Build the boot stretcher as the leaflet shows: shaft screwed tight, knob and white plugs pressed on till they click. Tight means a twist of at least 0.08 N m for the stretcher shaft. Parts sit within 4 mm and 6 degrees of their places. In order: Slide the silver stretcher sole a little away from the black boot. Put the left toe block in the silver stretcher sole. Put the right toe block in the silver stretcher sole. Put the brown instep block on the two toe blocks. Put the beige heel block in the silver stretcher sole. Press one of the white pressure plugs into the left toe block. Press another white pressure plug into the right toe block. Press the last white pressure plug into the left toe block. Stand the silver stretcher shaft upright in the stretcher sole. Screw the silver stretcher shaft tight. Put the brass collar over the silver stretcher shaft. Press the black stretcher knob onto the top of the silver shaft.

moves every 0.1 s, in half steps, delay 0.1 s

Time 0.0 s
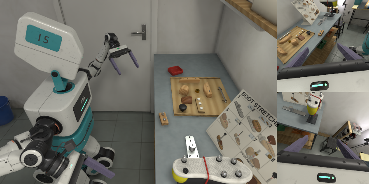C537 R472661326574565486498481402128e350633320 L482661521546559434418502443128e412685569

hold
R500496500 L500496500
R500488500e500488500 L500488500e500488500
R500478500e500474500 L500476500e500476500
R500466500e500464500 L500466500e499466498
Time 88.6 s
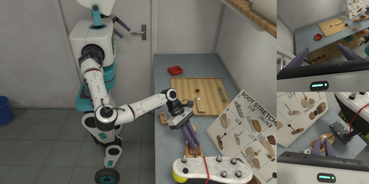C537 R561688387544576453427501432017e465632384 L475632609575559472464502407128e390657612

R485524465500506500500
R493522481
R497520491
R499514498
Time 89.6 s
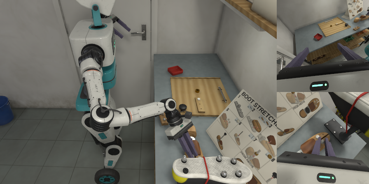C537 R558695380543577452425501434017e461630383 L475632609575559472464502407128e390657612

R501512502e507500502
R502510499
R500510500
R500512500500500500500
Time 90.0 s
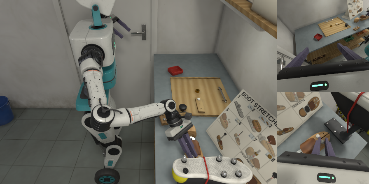C537 R558697380543576452424501435017e462631383 L475632609575559472464502407128e390657613

R500514500
R500518500501500502500
R500520500
R500520500
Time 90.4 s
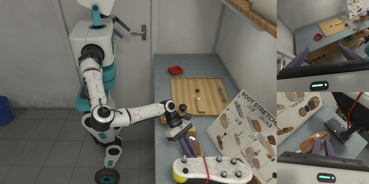C537 R558698380543576451424500435017e462631383 L475632610575559472464502407128e390657612

hold
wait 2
R500510500501500502514
R500510500501500502508
hold
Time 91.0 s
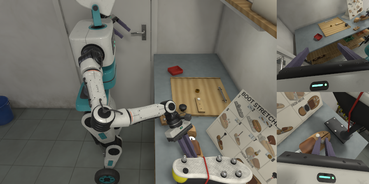C537 R558698380542576451424500435017e462632383 L475632609575559472464502407128e390657612

hold
R501510502
hold
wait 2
R501492504
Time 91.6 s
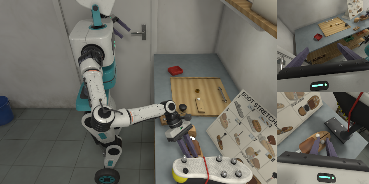C537 R558698380542576451424500435025e462632383 L475632609575559472464502407128e390657612

R506476511501498502500
R521468535500488500500
R535472564500478500504
R547478583500472500500
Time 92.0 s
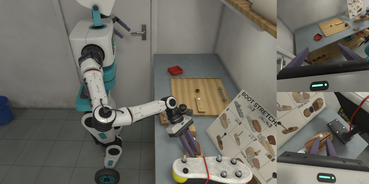C537 R561694386545577454429500430025e463631383 L475632609575559472464502407128e390657613

R554480591500470500500
R554482598500470500500
R553482596500470500503
R551484596502468499500
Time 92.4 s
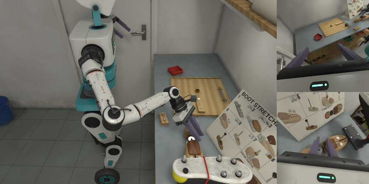C537 R572689406554577464446499416029e471637389 L476632609575559472464502407128e390657613

R548486598502468499500
R544488601500468500500
R543490602500468500500
R539494603500466500504
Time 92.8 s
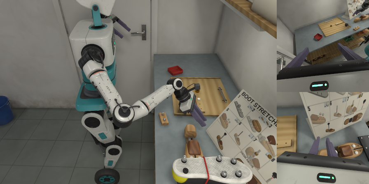C537 R582686428560577479467499406028e481641396 L475632609575559472464502407128e390657613

R533498605502466499500e537506533
R528500607502466499500e536504534
R524504608500466500503
R520510610500466500500
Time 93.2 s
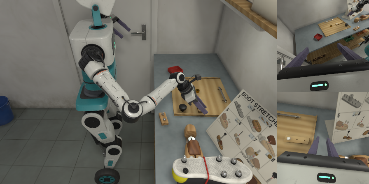C537 R589686451563577494492499400032e489643404 L475632609575559472464502407128e390657613

R516512609502466499500
R511514609502466499500
R509514609500466500500
R508514605500468500504
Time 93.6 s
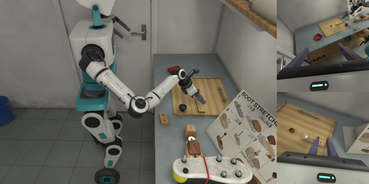C537 R592689475563577511518500402031e496645414 L475632609575559472464502407128e390657612

R508512595502470499500
R505512573502476499500
R503506550502484499500
R501502525500492500500
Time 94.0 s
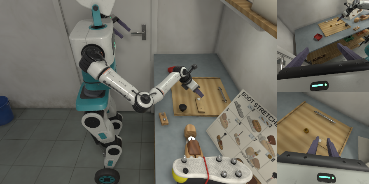C537 R594692493559577523537500407035e501646423 L476632609575559472464502407128e390657612

hold
R500500500
hold
R500502500502500499503
hold
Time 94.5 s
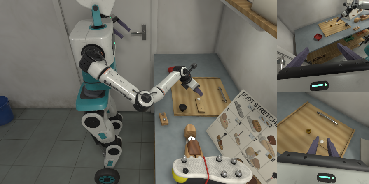C537 R594692495559577524539500408035e502646425 L476632609575559472464502407128e390657612

R500500500500500500500
hold
R500500500500500500494
hold
hold
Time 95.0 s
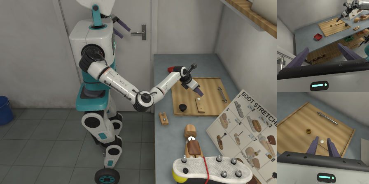C537 R594692495559577525539500408038e502647425 L476632609575559472464502407128e390657612

R500500500500500500504
hold
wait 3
R507516502
R512532504
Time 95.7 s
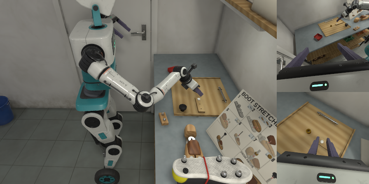C537 R594692495559577525539500408032e502647425 L476632609575559472464502407128e390657612

R510540505
R508538506
R507536502
R505530502
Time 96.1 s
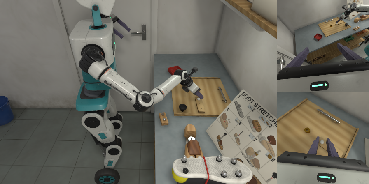C537 R596700496559577525539500408032e502649428 L476632609575559472464502407128e390657612

R503518501
hold
hold
R500500500499500498468
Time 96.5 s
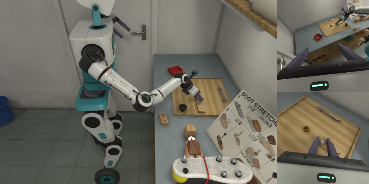C537 R596704496559577525539500408032e501650429 L475632609575559472464502407128e390657612

hold
hold
hold
hold
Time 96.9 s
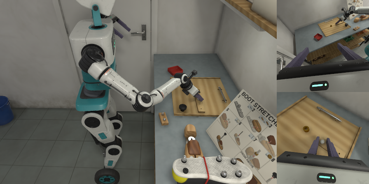C537 R596704496559577525539499408024e501650429 L475632609575559472464502407128e390657612

hold
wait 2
R501484497
R500466489500502500500
R499462460500512500500
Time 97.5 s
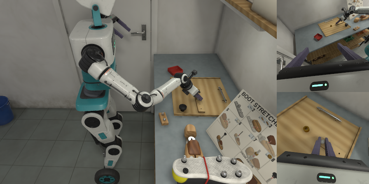C537 R596703496559577525539499408017e501650429 L476632609575559472464502407128e390657612

R497470431501520502500
R497476408501526502500
R495478398500530500500
R496480393500530500500
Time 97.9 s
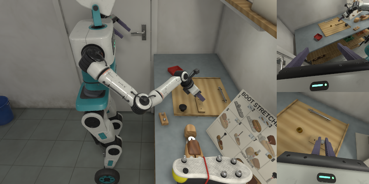C537 R596695483562577517526500404017e499648421 L476632609575559472464502407128e390657612

R496480393500530500500e479484452
R493480392498530501500
R491482393498532501500
R487486392500532500500
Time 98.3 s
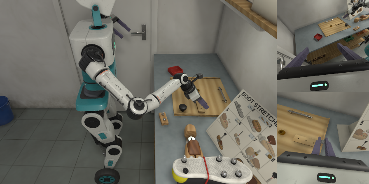C537 R595691459564577502504500400017e494645410 L476632609575559472464502407128e390657613

R483488393500532500500
R479490393500530500500
R474494392498530501500
R471496396498530501500
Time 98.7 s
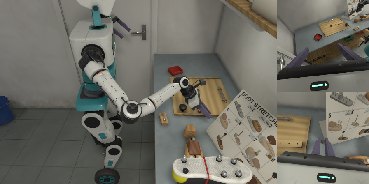C537 R591688436563577487480500402017e487643402 L476632609575559472464502407128e390657613

R467500397500532500500
R465502396500532500500
R461506397500530500500
R458508400498530501500
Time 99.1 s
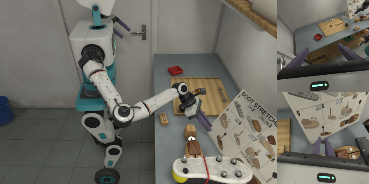C537 R585688413558577473458500409017e480640394 L476632609575559472464502407128e390657613

R454510402498530501500
R452510402501530502500
R455510404501528502500
R457510409500528500500e474474480
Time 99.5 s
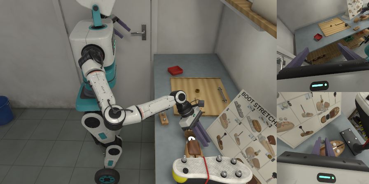C537 R575690391551577461439500421017e472636388 L476632609575559472464502407128e390657613

R460510419500526500500
R470510441498518501500
R483510466498510501500
R491514482500506500500
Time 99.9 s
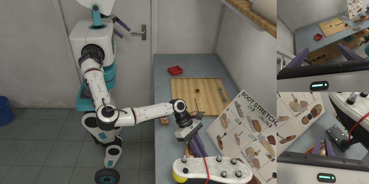C537 R567692374543577453426500433017e466632385 L475632609575559472464502407128e390657612

R495516491
R499512498
R500504500
hold
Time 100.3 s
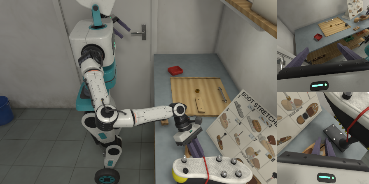C537 R566695372542577451424500435017e466632385 L475632609575559472464502407128e390657612

hold
R501502502
R503506501498500501500
R503510501
R501510502
